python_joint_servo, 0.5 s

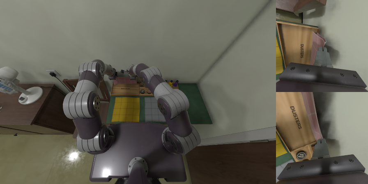R joints -27 49 33 48 -28 27 140, 620 46 155, 46 0 -89, 89 0 46, 2. L joints 5 34 46 58 10 14 -104, 620 225 157, 46 -1 -89, 89 0 46, 2. Torso joints 790. Base. Head 0 58. Camera 14 2 851, 53 0 -85, 0 -100 0
right.servo_j([-0.478, 0.857, 0.577, 0.844, -0.489, 0.476, 2.444])
right.gripper.move(0.002)
left.servo_j([0.080, 0.596, 0.803, 1.019, 0.177, 0.252, -1.809])
left.gripper.move(0.002)
torso.move(0.790)
base.move(0.000, 0.000, 0.000)
head.move(0.002, 1.010)

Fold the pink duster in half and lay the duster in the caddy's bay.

right.servo_j([-0.473, 0.878, 0.562, 0.826, -0.483, 0.483, 2.433])
right.gripper.move(0.003)
left.servo_j([0.079, 0.616, 0.791, 1.001, 0.173, 0.255, -1.804])
left.gripper.move(0.003)
